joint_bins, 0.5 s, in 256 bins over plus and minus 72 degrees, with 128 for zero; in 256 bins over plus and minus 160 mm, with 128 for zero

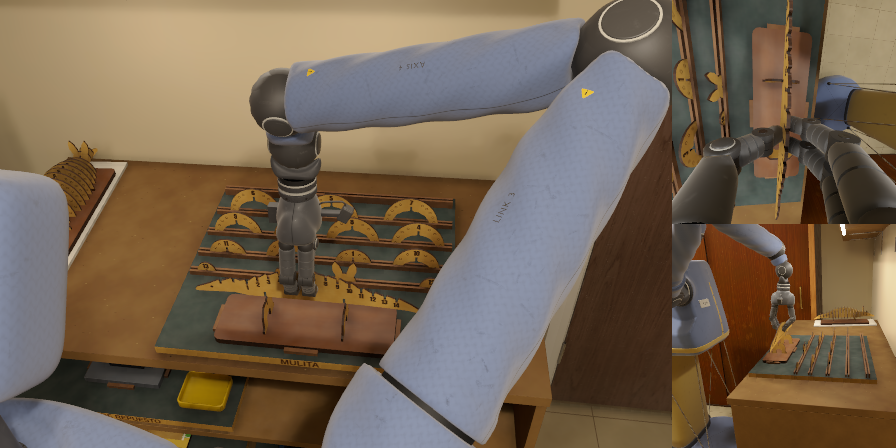R joints 127 32 -116 124 -69 29 -1, 589 -115 135, -11 0 -99, -99 1 11, 0, tips 0 -11 175, 15 9 178, -15 9 178. Torso joints 586. Base. Camera -147 -307 905, 75 14 -65, 14 -99 -4

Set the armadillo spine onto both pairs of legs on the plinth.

126 128 128 128 129 126 128 0 128 127 128 128 127 127 128 128 128 128 128 128 128
